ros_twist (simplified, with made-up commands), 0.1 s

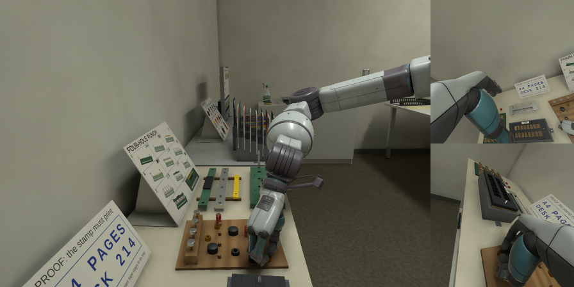R 713 -36 13, 1 0 -100, 72 69 1, 2, tips 24 40 133, 27 72 135, 9 54 86. L 725 149 589, 0 0 -100, -99 -12 0, 119, tips 22 14 152, 30 -130 154, 6 -130 154. Camera 868 541 479, -7 -96 -26, -100 8 -4

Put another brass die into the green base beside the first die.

right_twist: {linear: {x: -0.010, y: -0.020, z: 0.091}, angular: {x: 0.00, y: 0.00, z: 0.00}}
right_gripper: {position: 0.000}
right_thumb: {thumb_x: -0.001, thumb_y: 0.010, thumb_z: -0.010}
right_index: {index_x: 0.000, index_y: -0.011, index_z: -0.009}
right_middle: {middle_x: 0.000, middle_y: 0.000, middle_z: -0.012}
left_twist: {linear: {x: 0.000, y: 0.000, z: 0.000}, angular: {x: 0.00, y: 0.00, z: 0.00}}
left_gripper: {position: 0.119}
left_thumb: {thumb_x: 0.000, thumb_y: 0.000, thumb_z: 0.000}
left_index: {index_x: 0.000, index_y: 0.000, index_z: 0.000}
left_middle: {middle_x: 0.000, middle_y: 0.000, middle_z: 0.000}
